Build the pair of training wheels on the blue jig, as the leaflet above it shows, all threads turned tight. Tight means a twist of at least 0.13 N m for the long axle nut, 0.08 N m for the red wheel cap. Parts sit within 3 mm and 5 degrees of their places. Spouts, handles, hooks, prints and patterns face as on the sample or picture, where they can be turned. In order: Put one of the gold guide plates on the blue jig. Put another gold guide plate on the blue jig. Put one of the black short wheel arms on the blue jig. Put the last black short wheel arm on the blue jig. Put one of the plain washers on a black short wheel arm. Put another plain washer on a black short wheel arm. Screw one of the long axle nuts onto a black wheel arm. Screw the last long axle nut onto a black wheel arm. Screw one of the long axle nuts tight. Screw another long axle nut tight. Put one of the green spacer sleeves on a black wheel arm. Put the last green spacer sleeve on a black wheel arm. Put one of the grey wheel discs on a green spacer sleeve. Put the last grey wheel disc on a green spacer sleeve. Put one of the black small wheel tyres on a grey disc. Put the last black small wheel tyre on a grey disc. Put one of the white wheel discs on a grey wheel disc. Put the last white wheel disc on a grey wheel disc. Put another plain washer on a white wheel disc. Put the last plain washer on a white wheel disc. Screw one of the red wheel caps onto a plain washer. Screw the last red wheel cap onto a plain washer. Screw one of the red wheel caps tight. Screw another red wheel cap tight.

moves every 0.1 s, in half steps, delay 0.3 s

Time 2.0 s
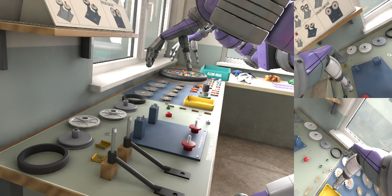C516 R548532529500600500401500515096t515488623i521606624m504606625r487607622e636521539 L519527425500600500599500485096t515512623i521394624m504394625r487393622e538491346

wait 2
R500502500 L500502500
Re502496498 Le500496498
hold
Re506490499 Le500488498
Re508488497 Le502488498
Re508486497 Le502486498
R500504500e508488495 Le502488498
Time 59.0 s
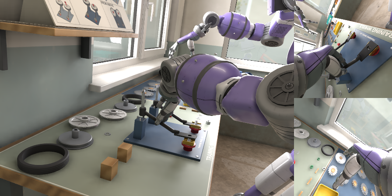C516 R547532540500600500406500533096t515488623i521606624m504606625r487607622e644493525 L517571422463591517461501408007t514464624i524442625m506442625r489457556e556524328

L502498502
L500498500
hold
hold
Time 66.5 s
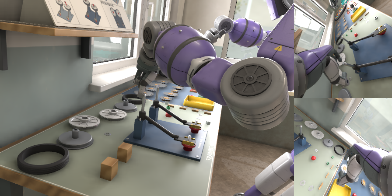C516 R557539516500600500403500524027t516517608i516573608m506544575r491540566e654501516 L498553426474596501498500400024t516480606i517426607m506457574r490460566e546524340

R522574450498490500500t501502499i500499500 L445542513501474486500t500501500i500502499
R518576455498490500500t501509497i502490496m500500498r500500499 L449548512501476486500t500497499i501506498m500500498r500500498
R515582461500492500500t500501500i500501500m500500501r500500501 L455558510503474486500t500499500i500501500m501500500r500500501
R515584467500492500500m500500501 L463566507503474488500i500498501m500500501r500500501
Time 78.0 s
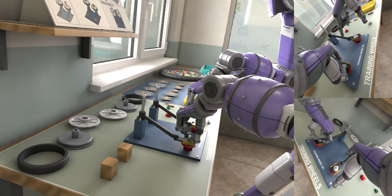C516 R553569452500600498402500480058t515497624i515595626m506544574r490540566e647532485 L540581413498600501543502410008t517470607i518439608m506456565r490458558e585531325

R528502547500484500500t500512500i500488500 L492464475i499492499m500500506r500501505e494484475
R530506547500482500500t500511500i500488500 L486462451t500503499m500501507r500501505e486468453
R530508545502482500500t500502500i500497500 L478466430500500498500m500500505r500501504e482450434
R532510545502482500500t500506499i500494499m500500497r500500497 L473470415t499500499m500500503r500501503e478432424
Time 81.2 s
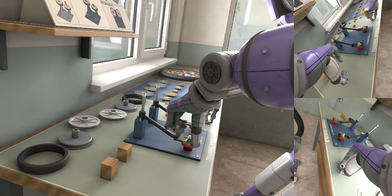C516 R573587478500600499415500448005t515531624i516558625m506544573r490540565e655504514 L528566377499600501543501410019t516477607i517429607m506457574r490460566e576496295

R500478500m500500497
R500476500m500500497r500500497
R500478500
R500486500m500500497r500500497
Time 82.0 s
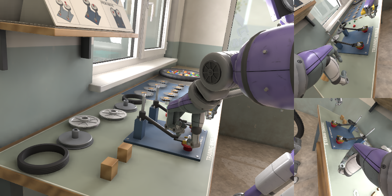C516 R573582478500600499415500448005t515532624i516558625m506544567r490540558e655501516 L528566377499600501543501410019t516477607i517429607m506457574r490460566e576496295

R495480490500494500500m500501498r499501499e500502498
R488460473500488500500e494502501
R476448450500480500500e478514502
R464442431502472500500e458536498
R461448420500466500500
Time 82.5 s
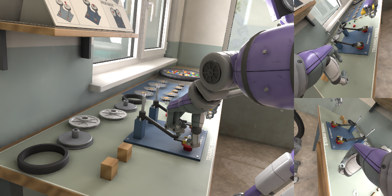C516 R573580478500600499415500447005t515532624i516558625m507544563r490542557e655501516 L528566377499600501543501410019t516477607i517429607m506457574r490460566e576496295

R459456418500464500500
R459464418500464500500
R459474418500464500500
R457482418498462500500
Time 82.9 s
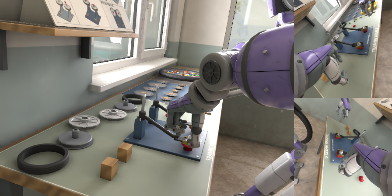C516 R565567461500600500430500429005t516532624i516558625m507545563r489542556e643512514 L528566377499600501543501410019t516477607i517429607m506457574r490460566e576496295

R457488418498462500500
R455496416500462500500
R455504414500464500500
R453516412500466500500
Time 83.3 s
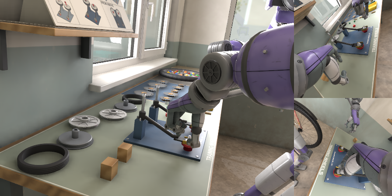C516 R558563446500600500449500414005t516532624i516558625m507545563r489542556e629522508 L528566377499600501543501410019t516477607i517429607m506457574r490460566e576496295

R453526412500468500500
R458532424500474500500
R467534443500482500500
R481532466498490502500
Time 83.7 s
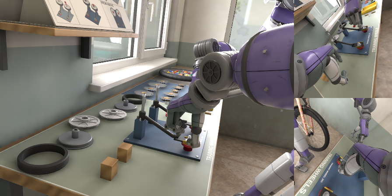C516 R547564424500600501478501402005t516532624i516558625m507545563r489542556e602531492 L528566377499600501543501410019t516477607i517429607m506457574r490460566e576496295

R493526485
R498516496
hold
hold
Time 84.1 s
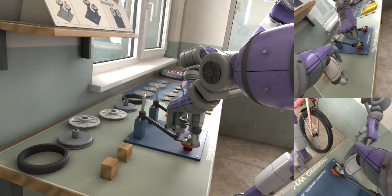C516 R541571414500600501490501401005t516532624i516558625m507545563r489542556e595532485 L528566377499600501543501410019t516477607i517429607m506457574r490460566e576496295

hold
hold
R498502500500502500500
R498508500
R500512500
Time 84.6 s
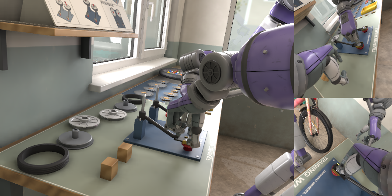C516 R541573413499600500490500401005t516532624i516558625m507545563r489542556e596532485 L528566377499600501543501410019t516477607i517429607m506457574r490460566e576496295

R500514500
R500512500
R500508498
hold
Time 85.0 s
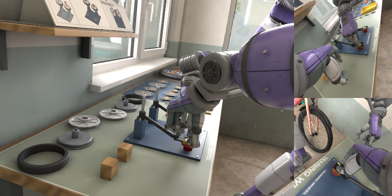C516 R540575413500600500489500401005t516532624i516558625m507545563r489542556e596533484 L528566377499600501543501410019t516477607i517429607m506457574r490460566e576496295

R500500500
hold
Rt502513496i502489496r500501500
Rt501505499i501496499
Rt500499500i500501500r500499500
Rt500499500r500499500
R500498500t500498500i500501500
R500484500t500498500i499502500
R500464504500502500500t500495500i499507500m500500502r500500501e496498502
R498446524500508498500t500490500i499512500m500501504r500499505e503494516
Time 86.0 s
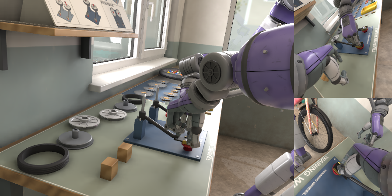C516 R540576413499600500489500401008t515530624i516560625m507545563r489542556e597533484 L528566377499600501543501410019t516477607i517429607m506457574r490460566e576496295

R498436550500514498500t500493500m500499506r501498506
R497442576500520500500m500499503r501498506
R498460592500524500500t500499500i500502500m500498506r500500505
R497472602500528500500m500499505
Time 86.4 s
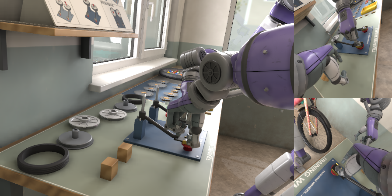C516 R540569415500600500486500401017t515525624i515567625m507545565r489542558e596532485 L528566377499600501543501410019t516477607i517429607m506457574r490460566e576496295

R497480604500530500500m500500505
R497486604500532498500r500500501
R497492604500532498500
R495496606500534500500
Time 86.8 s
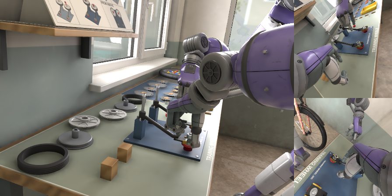C516 R539559434500600500469500405023t515521624i515573625m507543572r490540565e603528498 L528566377499600501543501410019t516477607i517429607m506457574r490460566e576496295

R495498608502534500500
R497502608502536500500e550474528
R497504606500536500500
R497508604500536500500
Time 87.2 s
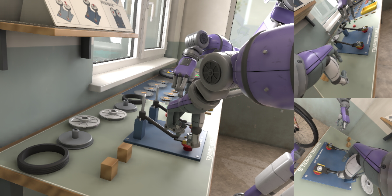C516 R538557457500600500447500415023t515520624i515573625m507544574r490540566e615521509 L528566377499600501543501410019t516477607i517429607m506457574r490460566e576496295

R497510606500536500500
R497514608502536500500
R497516604502536500500
R495520604502534500500
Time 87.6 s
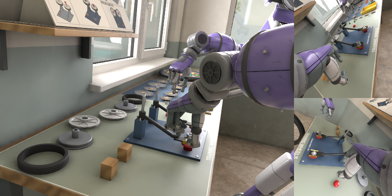C516 R537557480500600500426500432023t515520624i515573625m507544574r490540566e624515515 L528566377499600501543501410019t516477607i517429607m506457574r490460566e576496295

R495524604500532500500
R497528602500530500500
R497534600502530500500
R496542592502526500500
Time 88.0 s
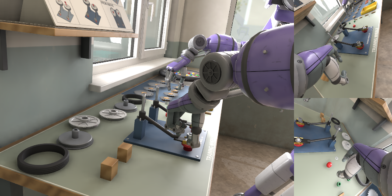C516 R536562506500600500410500457023t515520624i515573625m507544574r490540566e630511518 L528566377499600501543501410019t516477607i517429607m506457574r490460566e576496295

R497552586502522500500
R498558566502518500500
R498558542502512500500
R498548518
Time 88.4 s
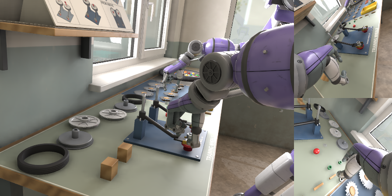C516 R535568525501600500403500475023t515520624i515573625m507544574r490540566e629512518 L528566377499600501543501410019t516477607i517429607m506457574r490460566e576496295

R500534504502502500500
R500518500
hold
hold
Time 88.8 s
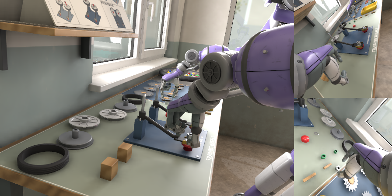C516 R535581535500600500401500484023t515520624i515573625m507544574r490540566e624516514 L528566377499600501543501410019t516477607i517429607m506457574r490460566e576496295

hold
R498512500t500505500i500495500
R496524500498500502500
R498524500t500505500i500495500
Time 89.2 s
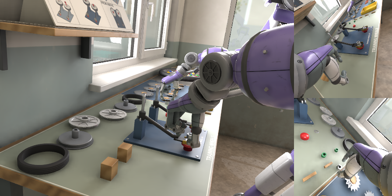C516 R535582535500600501401501485023t515520624i515573625m507544574r490540566e624516514 L528566377499600501543501410019t516477607i517429607m506457574r490460566e576496295

R500518500t500504500i500495500
R500512500t500504500i500495500
Rt500504500i500495500
Rt499504500i500495500
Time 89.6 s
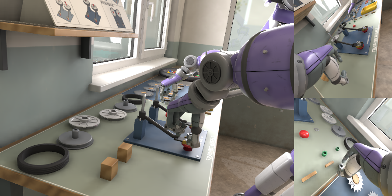C516 R534587535500600499401500485015t515526624i515567626m507544574r490540566e622518512 L528566377499600501543501410019t516477607i517429607m506457574r490460566e576496295

Rt500504500i501494500
Rt500504500i501494500
Rt500505500i501494500
Rt501506498i501493498m500500499
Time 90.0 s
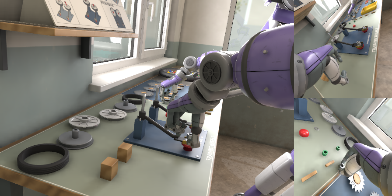C516 R534587535500600500401499485008t515530624i515562626m507544574r490540566e622518512 L528566377499600501543501410019t516477607i517429607m506457574r490460566e576496295

Rt501512496i502487495m500500497r500500497
Rt502517493i503482492
R500500500i503483493m500500497r500500497
R500488498t502518494m500500497r500500497
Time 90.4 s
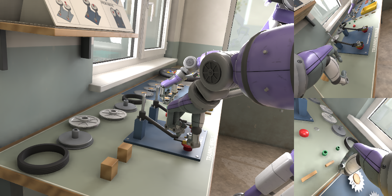C516 R534587535499600500401499485005t515532625i516560626m507544574r490540566e622518512 L528566377499600501543501410019t516477607i517429607m506457574r490460566e576496295

R500476498m500500497
R500474500i502483494m500500497r500500497
R500478500
R500486502m500500497r500501497
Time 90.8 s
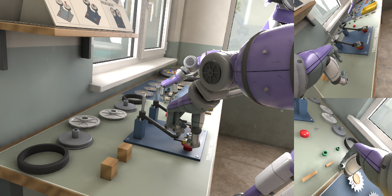C516 R534586535500600500401500484004t515532624i517559625m507544570r490540561e622518513 L528566377499600501543501410019t516477607i517429607m506457574r490460566e576496295

hold
Ri503482493m500500497r500501498
hold
Rm500501498r500501499
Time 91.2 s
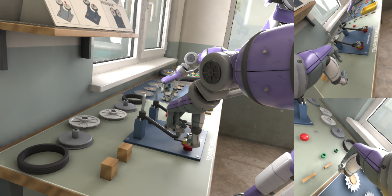C516 R534582535500600500401500484004t515533624i516559626m507544566r490541558e624516514 L528566377499600501543501410019t516477607i517429607m506457574r490460566e576496295

Lt501502504i499497506
Lt501511513i497486515
Lt500523517i497474516
Lt499530511i499472508
Lt500523503
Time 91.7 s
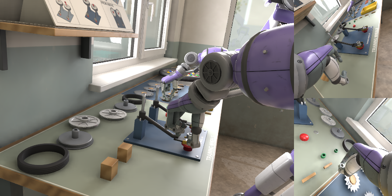C516 R534582535500600500401500485005t515533624i516559626m507545563r490542556e624516514 L528566377499600501543501410026t517480612i516423616m506457574r490460566e576496295

Lt498511499i501492499
Lt499505499
Lt499502500
hold
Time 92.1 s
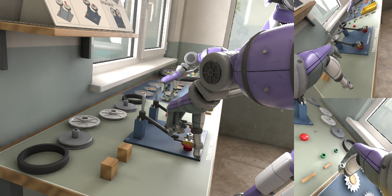C516 R534582535500600500401500485005t515533624i516559626m507545563r490542556e624516514 L528566377499600501543501410069t517510623i515395624m506457574r490460566e576496295

R500496498500498500500 L500500502t499492501i500503501
R503478494500488500500 L497500508t499487502i500508502
R503458490500478500500 L493500513500496500500t500486501i500511501
R505448484500470500500 L488504523498492500500i500512501
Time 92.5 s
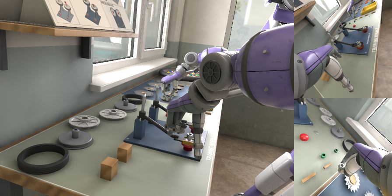C516 R534582535500600500401500484005t515533624i516559626m507545563r490542556e624516514 L528566377499600501543501410072t515512623i515394624m506457574r490460566e576496295

R508450475500464500500 L485512533498490500500i500512500
R509454469500462500500 L482516545500486500500i500512500
R509460467500462500500 L486518551500482500500t500498498i500511500
R511464467498464500500 L489518555500480500500t500492500i500511500
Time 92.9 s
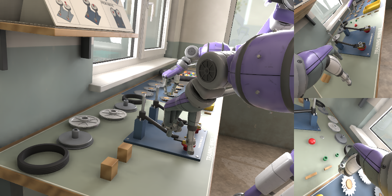C516 R535573532500600500406500467005t515533624i516559626m507545563r490542556e625513517 L526566381500600500547500412049t515496627i515408625m506457574r490460566e576501298

R511466467498464500500 L495516558500480500500t500489500i500511500
R509472467500462500500 L503514554500480500500t500489500i500505500
R509476465500462498500 L511510553500478500500t500491500i500505500
R509478463498464498500 L520504550500478500500t500495500i500501500
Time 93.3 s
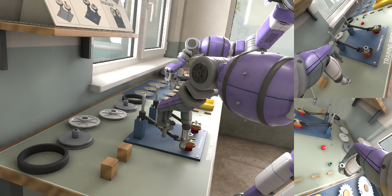C516 R538563524499600500420499440005t515533624i516559626m507545563r490542556e625509520 L523571394500600500559500420034t515489625i515425626m506457574r490460566e578520312

R509480463498462500500 L528500549500478500500t500499499i500507499m500500499r500500499
R509482465500462500500 L534496543500480500500t500499500i500501500m500499500r500500501
R509484465500464500500 L541492540500480502500t500499500i500501500r500500501
R509486463500464500500 L541490532500484502500t500494499i500504499m500500499r500500499
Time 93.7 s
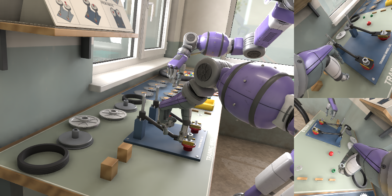C516 R540559517500600500438500422005t515533624i516559626m507545563r490542556e623508521 L526572403501600500571500429024t515481625i515428626m506457574r490460566e583529323

R509488463500462500500 L540492522500488500500t500498500i500499500m500500501r500500499
R507488464498462500500 L535492515500490500500t500498500i500501500m500500501
R509490463498462498500 L531494511498492500500i500497501r500500501
R509492463500464498500 L522498506i500499500
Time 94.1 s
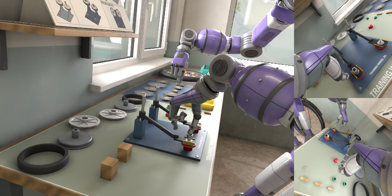C516 R542556509499600500462500407005t515533624i516559626m507545563r490542556e620507521 L534570411500600500579500439019t515478624i515432625m506456573r490460566e593535334

R507494462500464500500 L516506503500498498500
R507496462500462500500 L508510503
R507496464500462500500 L502510500500500500500
R507498462500464500500
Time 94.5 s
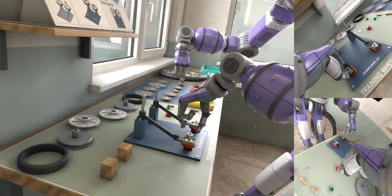C516 R544554500500600500493500400005t515533624i516559626m507545563r490542556e614508520 L540570413500600500582499443020t515478624i515430625m506456575r490460566e600536338

R509498463500464498500 L500502500
R507500462500464498500
R507502462498464500500e472494500
R507502462498462500500e474486504
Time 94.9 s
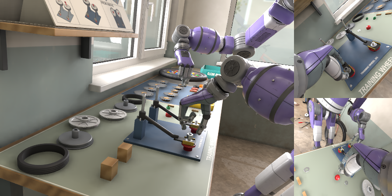C516 R546553493500600500518500402005t515533624i516559626m507545563r490542556e610509519 L541571413500600500582499443020t515478624i515430625m506456575r490460566e600536338

R507504462500462500500e472486504
R507506460500464500500e468490499
R507506460500464500500e468488499
R507506460500462500500e464484499
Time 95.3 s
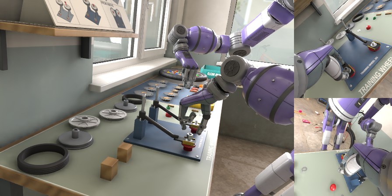C516 R548554484500600500548500412005t515533624i516559626m507545563r490542556e603508519 L541571414500600500582499443020t515478624i515430625m506456575r490460566e600536338

R505510460500464500500e464490493
R506512458498464500500e463492491
R508514458498462498500e461494487
R508516458500462498500e459492486
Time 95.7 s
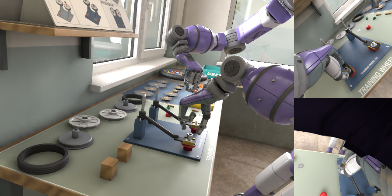C516 R549555477500600500568500426005t515533624i516559626m507545563r490542556e598506518 L541571414500600500582499443020t515478624i515430625m506456575r490460566e600536338

R506516458500464500500e459494482
R506520454500464500500e458494480
R506522454500464500500e458500474
R506528452500462500500e459506468
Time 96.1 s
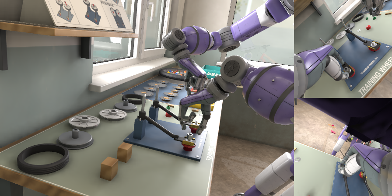C516 R551558468501600500585499448005t515533624i516559626m507545563r490542556e589504516 L541571414500600499582499443020t515478624i515430625m506456575r490460566e600536338

R506530450500464500500e457502466
R506536450500466500500e459506460
R504540454500470500500
R505536468498482500500
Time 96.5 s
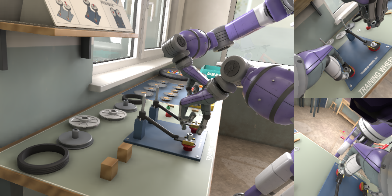C516 R553565456501600500597499477005t515533624i516559626m507545563r490542556e577504508 L541571414500600499582499443020t515478624i515430625m506456575r490460566e600536338

R503526486
R500514496 L500500500
hold
hold
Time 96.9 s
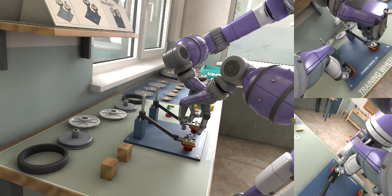C516 R554572449501600500600499491005t515533624i516559626m507545563r490542556e573507501 L541571414500600500582499443020t515478624i515430625m506456575r490460566e600536338

R500500500
hold
R498500500502498496500
R496500498503496492500
R496500498503496492500
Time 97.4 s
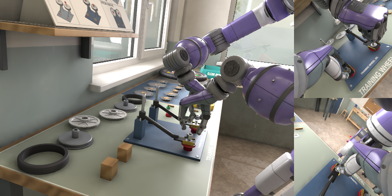C516 R553573449501600500600499491005t515533624i516559626m507545563r490542556e573508501 L541571413500600500582499443020t515478624i515430625m506456575r490460566e600536338

R496502498501496492500e483490490
R498506500t501517495i503481493m500500499r500501499
R498510502e490492497
R502514500e494496497
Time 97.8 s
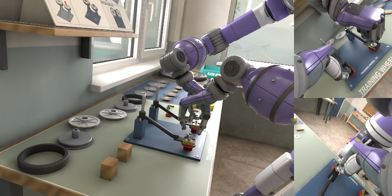C516 R553573449507600501600493494005t515533624i516559626m507545563r490542556e570507498 L541571413500600500582499443020t515478624i515430625m506456575r490460566e600536338

R500514500
hold
hold
R498500500
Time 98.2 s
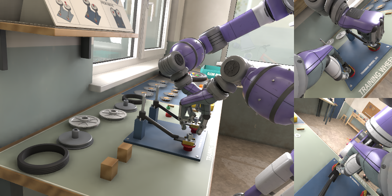C516 R553576449507600501600493494005t515532624i516559626m507545563r490543556e569506497 L541571413500600500582499443020t515478624i515430625m506456575r490460566e600536338

hold
R498500500500500502500t503520493i504478490 L500502500t500498500i500502500
R500500500499500508500t504528489i506470485 L500512498500502500500t500495500i500504500
R500500502499500514500t504529488i505469484 L500520498
R500500504499500512500i504469483 L498522500502502500500t500496500i500504500
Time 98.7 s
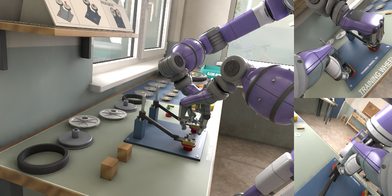C516 R553576449507600501600493494004t515533624i516559626m507545563r490543556e569506497 L541571413500600500582500443020t515478624i515430625m506456575r490460566e600536338

Rt505529488 L498518500t500496500i500504500
L500510500i500504500
L500504500t500496500i500505500
Lt499496500i500505500
